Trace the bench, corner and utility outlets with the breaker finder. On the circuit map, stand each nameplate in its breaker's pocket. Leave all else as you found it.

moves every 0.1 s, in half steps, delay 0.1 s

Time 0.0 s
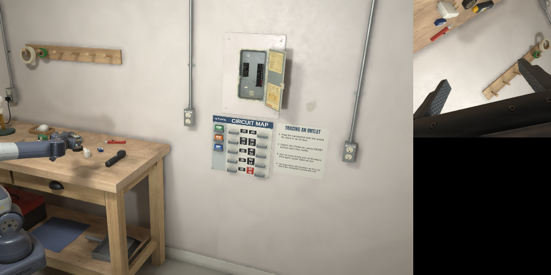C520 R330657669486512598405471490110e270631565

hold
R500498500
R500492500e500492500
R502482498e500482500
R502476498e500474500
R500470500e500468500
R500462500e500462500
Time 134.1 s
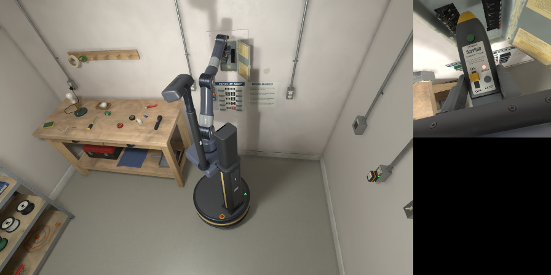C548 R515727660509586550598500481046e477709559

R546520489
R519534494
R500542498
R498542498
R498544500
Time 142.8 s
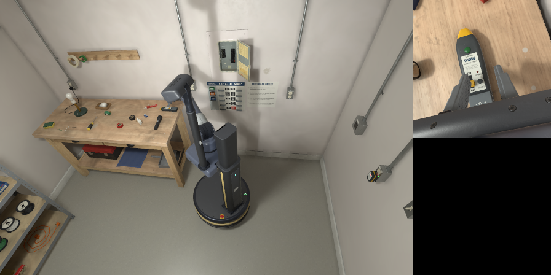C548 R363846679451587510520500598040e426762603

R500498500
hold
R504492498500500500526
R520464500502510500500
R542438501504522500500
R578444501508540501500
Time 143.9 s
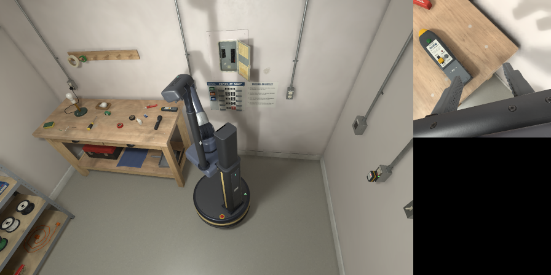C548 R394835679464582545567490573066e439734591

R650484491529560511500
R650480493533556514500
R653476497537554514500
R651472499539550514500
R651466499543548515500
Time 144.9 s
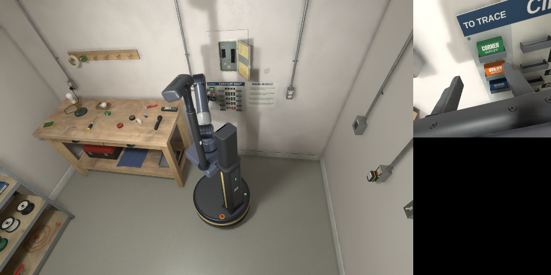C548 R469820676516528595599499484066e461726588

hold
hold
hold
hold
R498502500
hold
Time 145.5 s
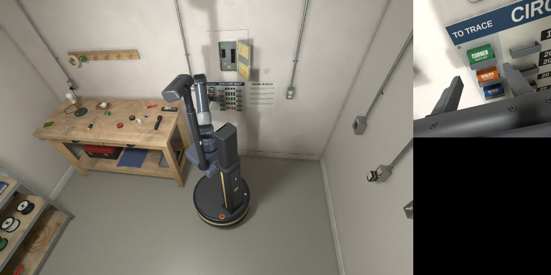C548 R472820676518526595598500481066e462726588

hold
hold
R506500521500500500497
R511500544
R514498556
R512498552498500500500
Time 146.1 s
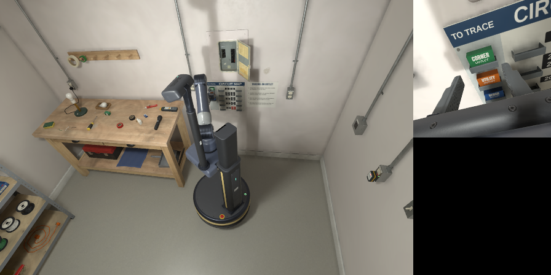C548 R473820681518526595598500481063e463728590

R512498552
R511498548
R507498527
hold
R500498498
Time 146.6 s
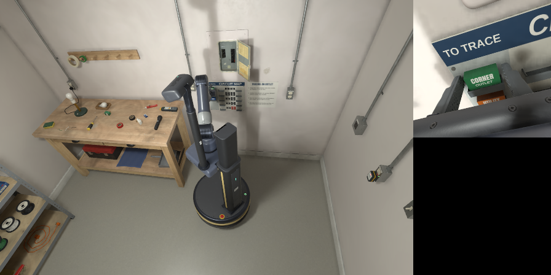C548 R476820694519527594598499481063e464732594

R500500498500500502477
hold
R500498498500500500500
hold
hold
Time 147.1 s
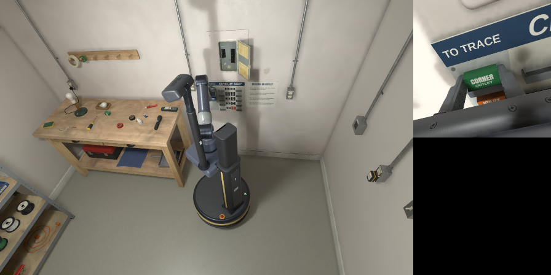C548 R476820694518527594598500481049e464732594

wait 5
R500498498
hold
hold
R500482498
R499470490
R495480455
R493506423
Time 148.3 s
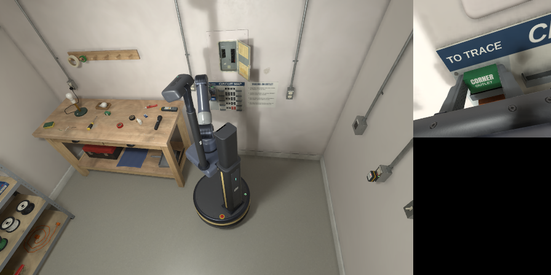C548 R476817693518527594598500481048e464730592

R514550433
R541594460
R559620480
R560620485
R560622485
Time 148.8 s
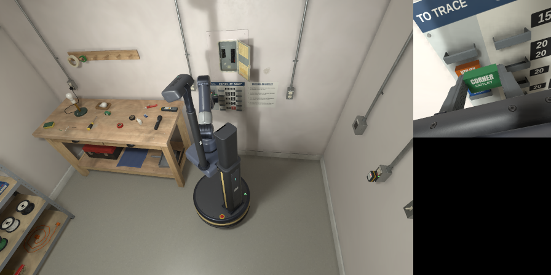C548 R482834679518527594598500481048e469738599

R558616486
R546588501
R534558516
R517526514
R506506503
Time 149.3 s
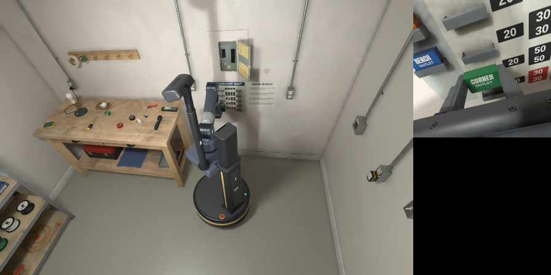C548 R496861679518527595598500481048e482762610

hold
hold
R502498518
R504498535502500498500
R505496541
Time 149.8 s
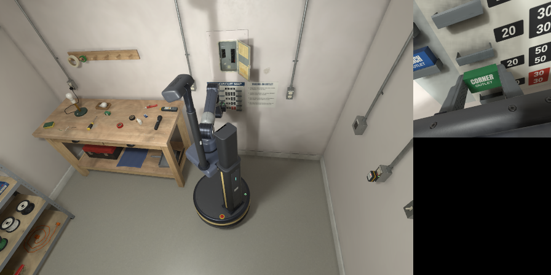C548 R497862683518527595598500481048e482763610

R504498537
R501504522
R501512506
R500516498
R500516496
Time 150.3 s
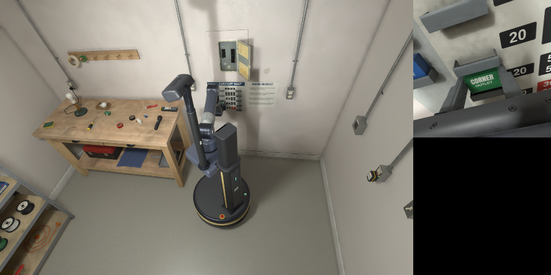C548 R498864689518526595598500481048e482766612

R500510496
hold
hold
R498498498500500500510
R498498498500500500509
hold
R500498498
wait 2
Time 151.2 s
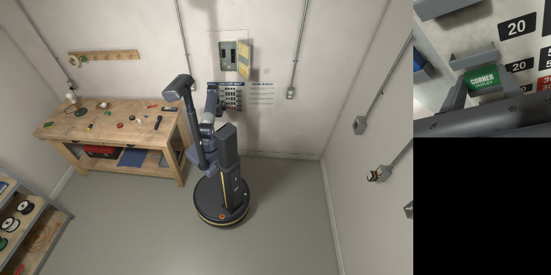C548 R498866689518527595598500481048e482769612

hold
hold
hold
hold
R492496463
R482490430500500500508
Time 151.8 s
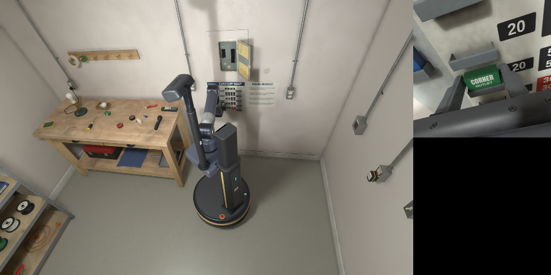C548 R497865688518526595598500481057e482768612

R462464429
R440434447498500500500
R424408479
R415390504
R423396521502500500500
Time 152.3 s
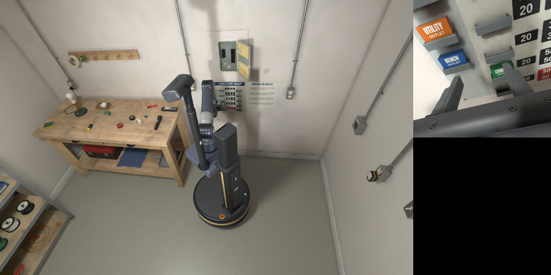C548 R483850675518528594598499481065e473753608

R441412527
R468450518502500500500
R489482507
R500498500
hold
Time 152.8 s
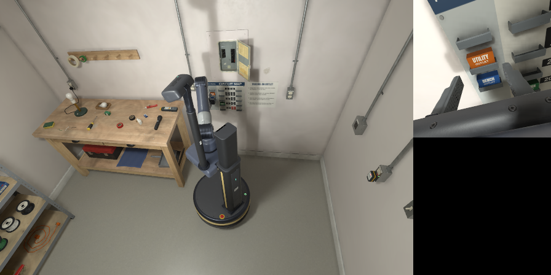C548 R473835680519527595598500481065e462739600

R502498502
R507500525
R511500548
R514500558
R514500556
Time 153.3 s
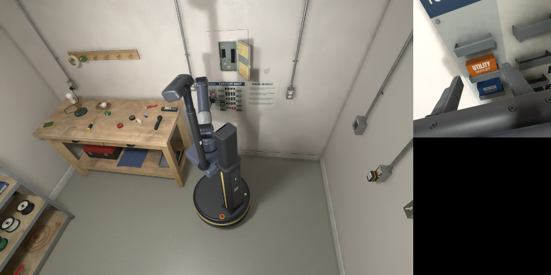C548 R474835687518526595598500481065e463740601

R508500533
hold
R500496498
R500498498500500500475
hold
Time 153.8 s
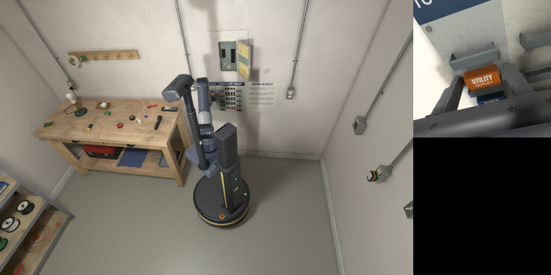C548 R476835693518526595598499481065e464743603

hold
hold
hold
hold
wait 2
R500482498
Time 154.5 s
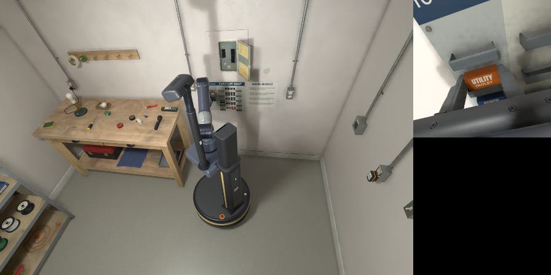C548 R476835693519526595598499481048e464743603

R499470492
R493482455
R493508423
R516550433
R543592461
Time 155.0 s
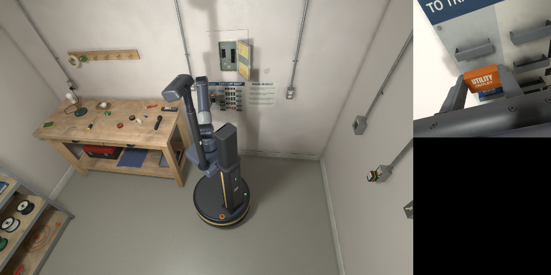C548 R475834683518527595598499481048e464738599

R557618480
R560626485
R560620487
R558616488
R548592501
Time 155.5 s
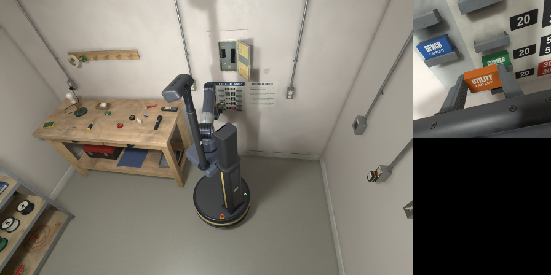C548 R490866678518526595598500481048e476763612

R532554516
R517524512
hold
hold
hold
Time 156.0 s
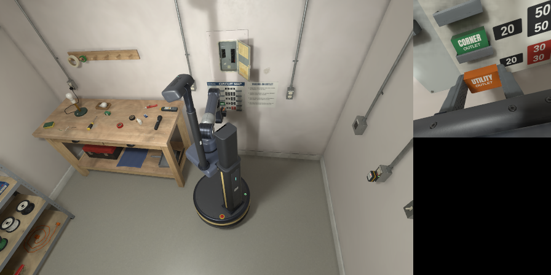C548 R496877680518527595598500481048e483778614

hold
hold
R502498518
R504496537
R505498541
R504500535
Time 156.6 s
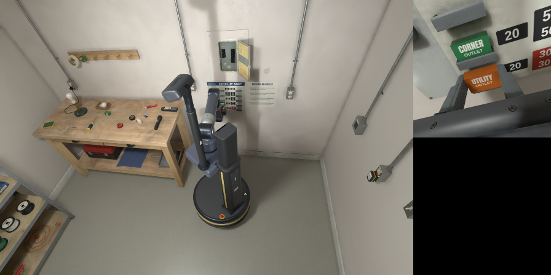C548 R497877685518526595598500481048e483778614

R504504521
R501510506
R500516498
R498516498
R498510498
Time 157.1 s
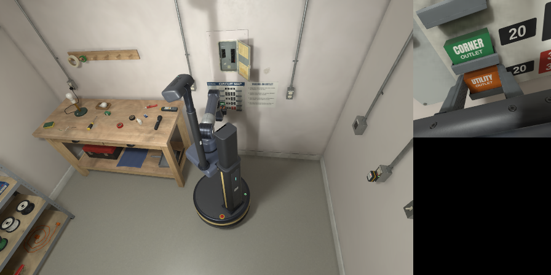C548 R498880689518527595598500481048e483782615

R500502498
hold
hold
R500498498502500500510
R500498498502500500509
R500498498500500500500
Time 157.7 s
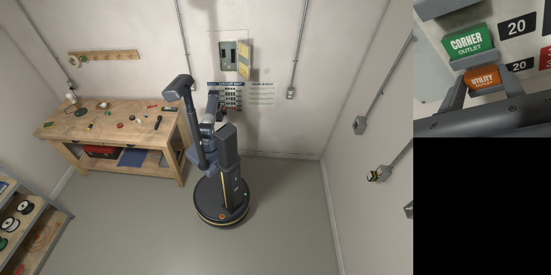C548 R498881689518526595598500481057e483783615

hold
hold
hold
R492498463
R482490430500500500508
R462464429498500500500
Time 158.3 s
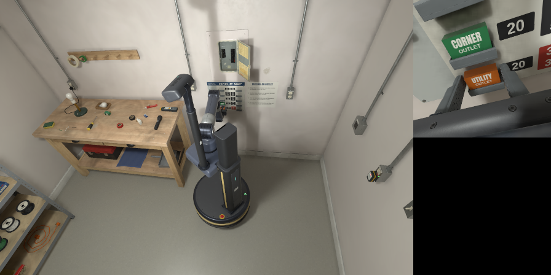C548 R497881686518526595598500481057e483782615

R439434449
R424406479
R417392505
R425398522
R441414525502500500500
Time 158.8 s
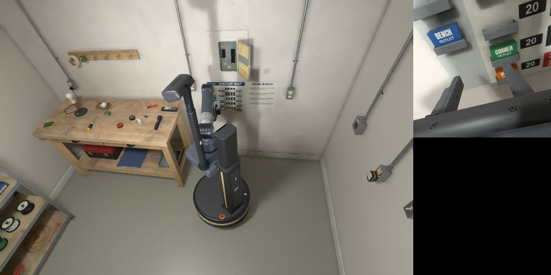C548 R481862676518527594598500481065e469762612

R466448518
R487480505
R500496500
hold
hold
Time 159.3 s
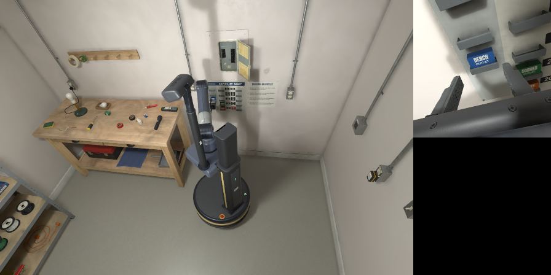C548 R473850680518527595598500481065e462752608

hold
R507500525
R512500552
R515500562
R512498556
R507498531
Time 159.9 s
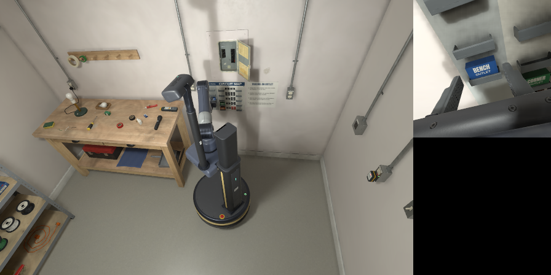C548 R475850689519526595598500481065e464754609

hold
R500498498
R500498498500500500475
R500498498
hold
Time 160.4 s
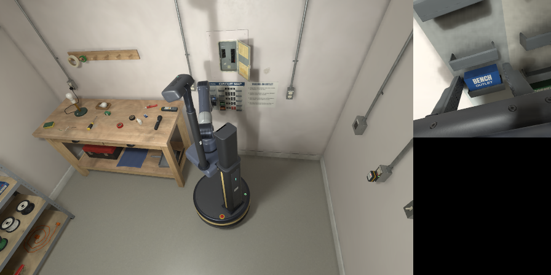C548 R476850693518527595598500481064e464755609

hold
hold
hold
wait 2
R500484498
R499470492
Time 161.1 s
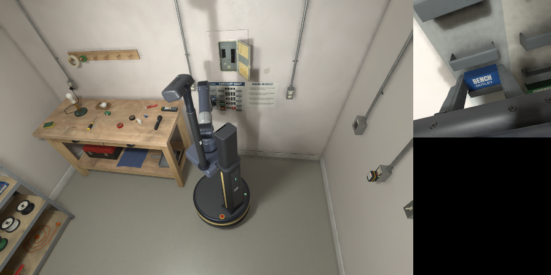C548 R476850693519527595598500481048e464755609

R497476455
R503492420
R551498425502500500500
R602498453
R604500488
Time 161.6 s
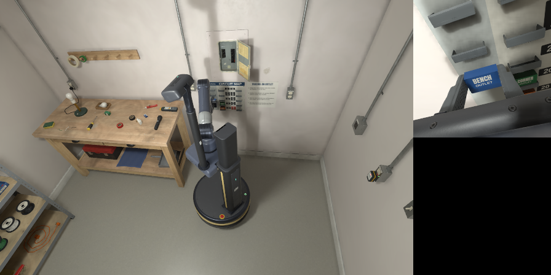C548 R479846681518526595598500481048e468749606

R578498507
R539498510
R512500503
hold
R500498498
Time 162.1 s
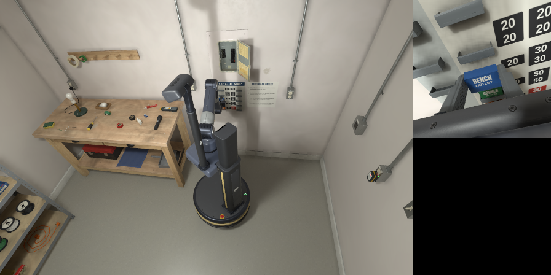C548 R496846680518526595598500481048e481749605

R500498504
R504498533
R508500557
R505506541
R503512512
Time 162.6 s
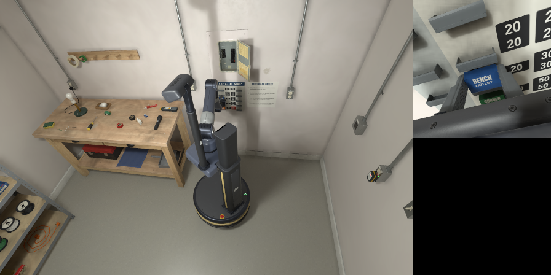C548 R497847687518526595598500481048e481751606

R500516498
R500516498
R500510498
hold
hold
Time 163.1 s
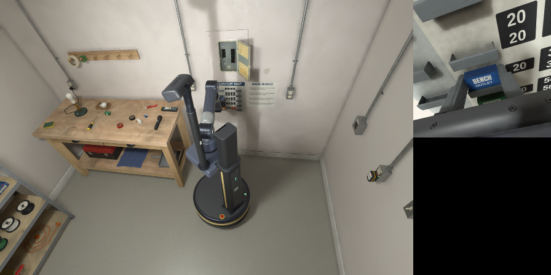C548 R498850689518526595598500481048e481755607

R500500498500500500510
R500500498500500500509
hold
hold
R496496483
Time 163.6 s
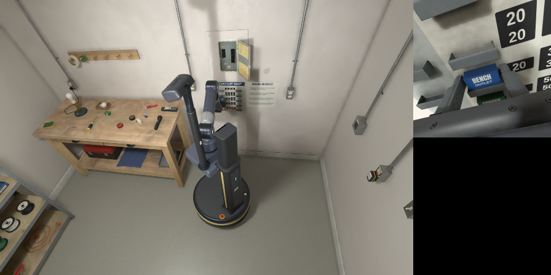C548 R498851689518526595598500481057e481755608

R491496455
R490494432498500500511
R491488422494502499500
R496476413488506497500
R505462402480512496500
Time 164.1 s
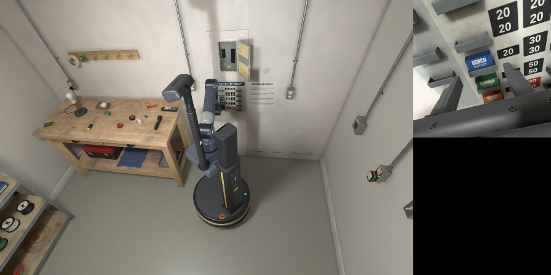C548 R496849674520529594598499480068e481750605

R509454402476514497500
R507458416478512498500
R504472444484508498500
R503488474
R500498496
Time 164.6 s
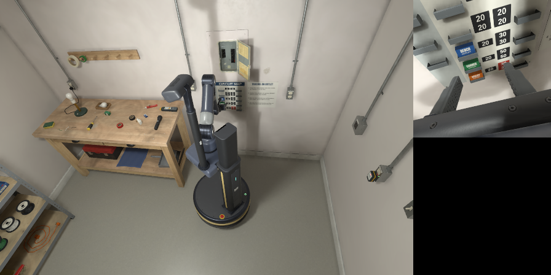C548 R497839653529544585596492472068e478730591

hold
hold
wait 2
B497499496
B492497488
B487494480
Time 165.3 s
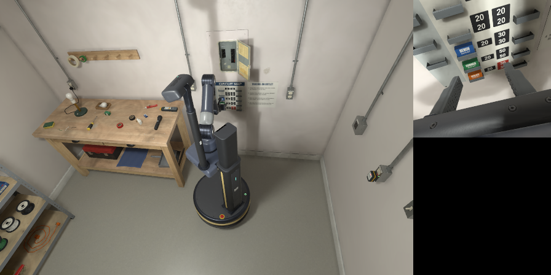C548 R498839653529544585595492471068e478730591

B481491472
B476489464
B471488457
B467487450
B462485443
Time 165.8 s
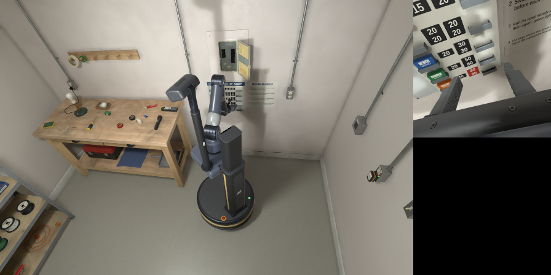C548 R525839644539544581591492460068e498730584

B458484437
B456483434
B452481427
B448480423
B446480421
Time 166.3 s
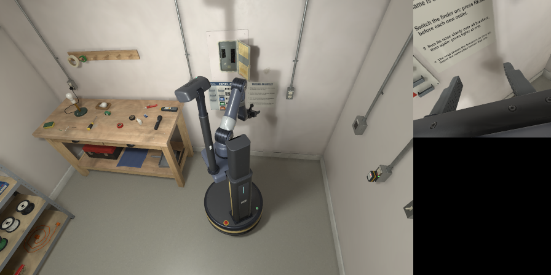C548 R576839615558544569579492439068e535730564

B445480419
B445479417
B445479417
B445479418
B447480421
